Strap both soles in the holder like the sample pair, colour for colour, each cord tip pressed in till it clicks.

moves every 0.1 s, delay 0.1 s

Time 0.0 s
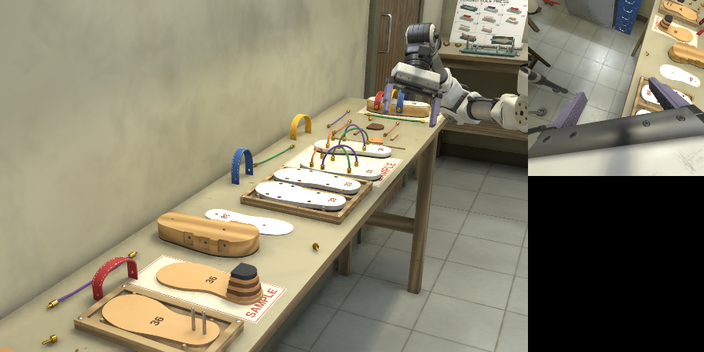C521 R585603608480573435404472498110e643619697

hold
R500497500
R500491500e500491500
R500483500e500483500
R500477500e499477500
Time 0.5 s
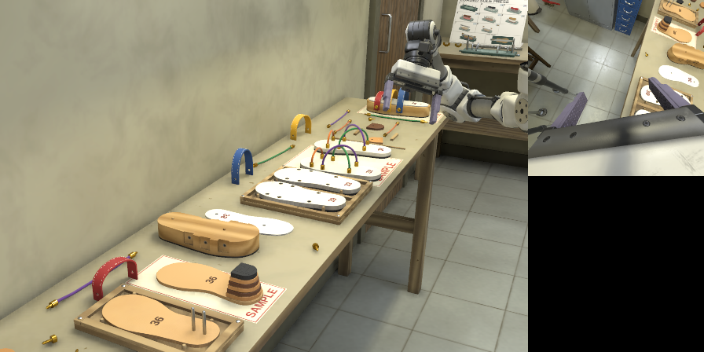C521 R585600608480573435404472498110e643617697

R500476500e499477500
R500477500e499477500
R500479500e500479500
R500480500e500480500
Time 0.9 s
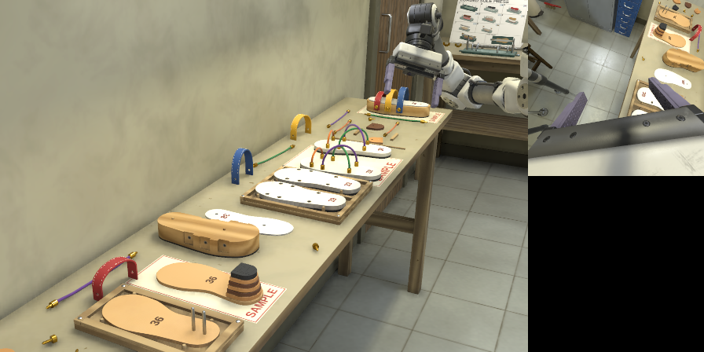C521 R585590608480573435404472498110e643607697

R500483500e501483500
R500490500e502488499
hold
hold
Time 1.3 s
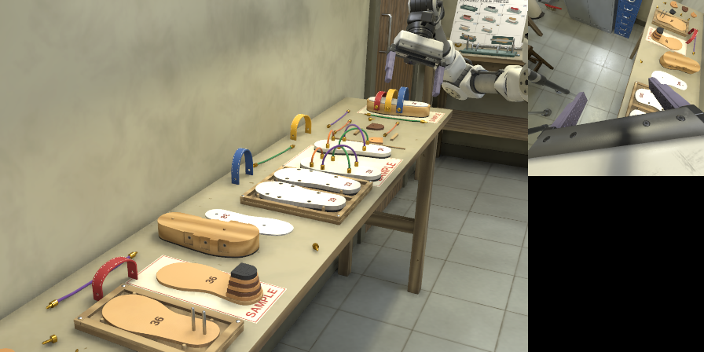C521 R585584608480573435404472498110e643600697

R500500500
hold
hold
B504500503
B517501510
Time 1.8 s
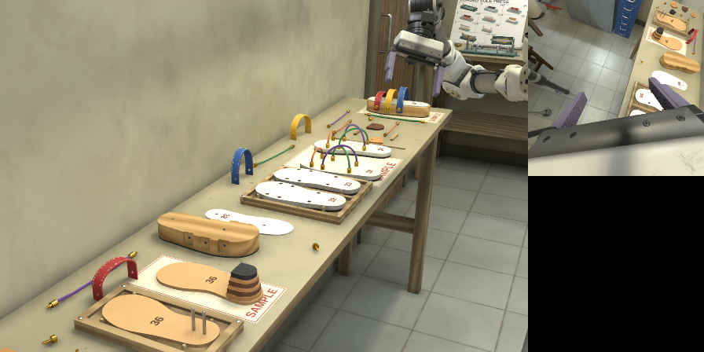C521 R585584608480573435404472498110e643600697

B533502519
B542503525
B541502525
B530502519
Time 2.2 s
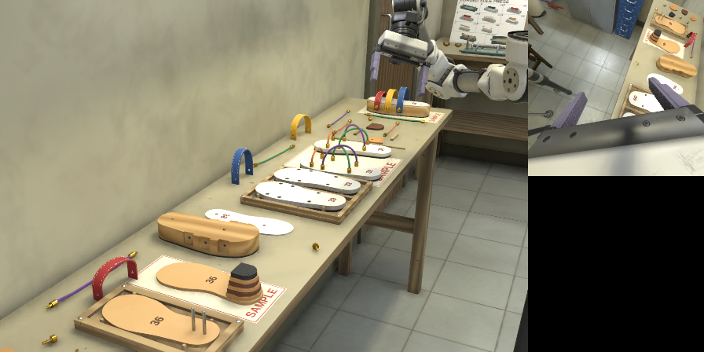C521 R573584607483573434404472493110e627600698

B514501508
hold
hold
hold
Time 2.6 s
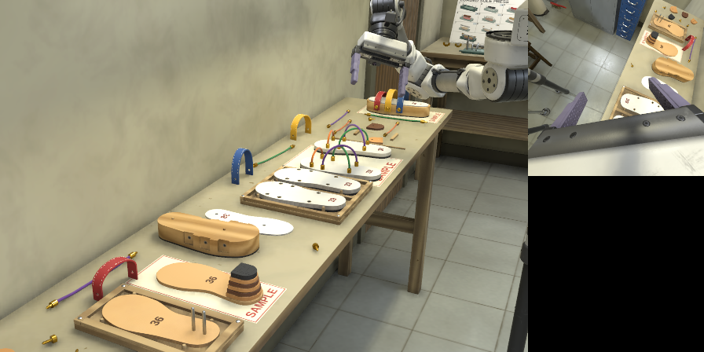C521 R565584605486573433404472490110e616600699

hold
hold
hold
R500505502500501500460
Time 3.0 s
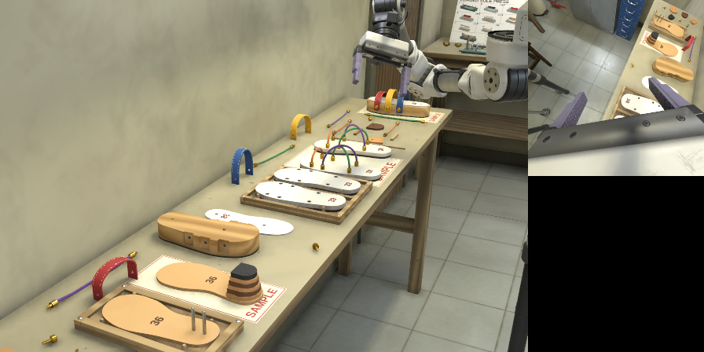C521 R566584605486573433405472490110e616600699

R500513505500503500460
R500522509500506500460
R500530514500508499500
R500535523500513499460
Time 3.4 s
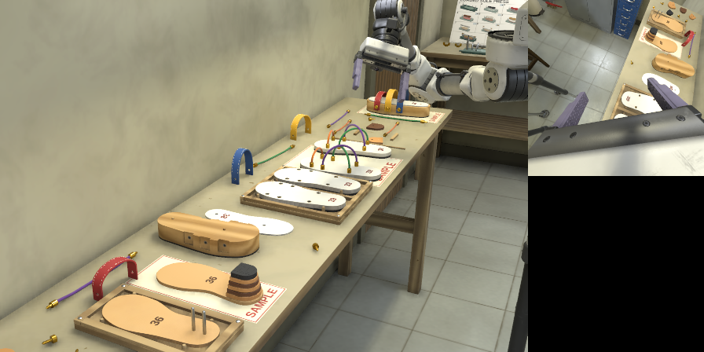C521 R566589607483573434404472494099e621604699

R501535531501518499460
R502528538502523498466
R501521543503527497500
R501514547504529496500
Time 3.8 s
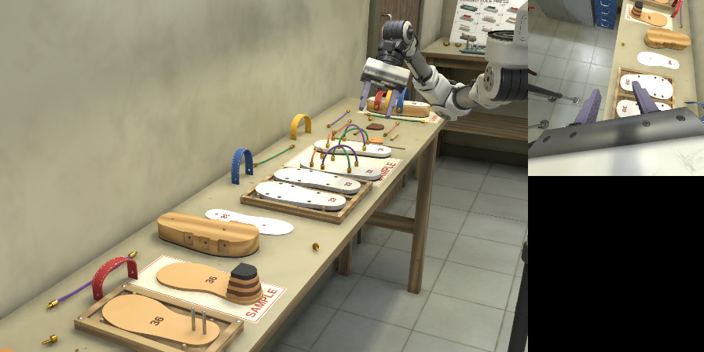C521 R566604620468574441405474519049e640617698

R501508550504531496500
R502506551504532495500
R502506552503532495500
R501506552502531495500
